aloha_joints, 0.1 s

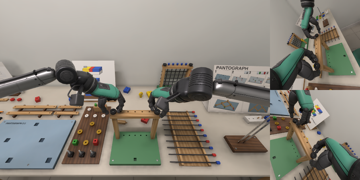R joints 83 59 -82 131 59 -65 45, 420 -91 995, 0 -1 -100, 85 52 -1, 30, tips 15 24 124, 24 68 125, 6 69 126, -10 42 58, -22 41 52. L joints 82 59 -79 119 90 -57 -10, 422 89 997, 0 1 -100, -38 93 1, 30, tips 15 -23 124, 24 -68 125, 7 -69 125, -10 -42 57, -22 -41 52. Torso joints 290. Base. Head 0 35. Camera 122 0 1354, 77 0 -64, 0 -100 0
[1.433, 1.035, -1.385, 2.084, 1.575, -0.990, -0.179, 0.31, 0.015, -0.023, 0.124, 0.024, -0.068, 0.125, 0.007, -0.069, 0.125, -0.010, -0.042, 0.057, -0.022, -0.041, 0.052, 1.457, 1.032, -1.437, 2.283, 1.036, -1.135, 0.780, 0.31, 0.015, 0.024, 0.124, 0.024, 0.068, 0.125, 0.006, 0.069, 0.126, -0.010, 0.042, 0.058, -0.022, 0.041, 0.052, 0.290, 0.000, 0.000, 0.000, 0.000, 0.618]

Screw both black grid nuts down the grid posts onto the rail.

[1.446, 1.051, -1.415, 2.230, 1.186, -1.040, 0.493, 0.37, 0.015, -0.021, 0.124, 0.024, -0.071, 0.125, 0.007, -0.072, 0.125, -0.010, -0.041, 0.063, -0.021, -0.040, 0.057, 1.450, 1.067, -1.416, 2.180, 1.355, -0.976, 0.202, 0.37, 0.015, 0.021, 0.124, 0.024, 0.072, 0.125, 0.006, 0.072, 0.126, -0.010, 0.041, 0.064, -0.021, 0.039, 0.057, 0.289, 0.000, 0.000, 0.000, -0.001, 0.618]
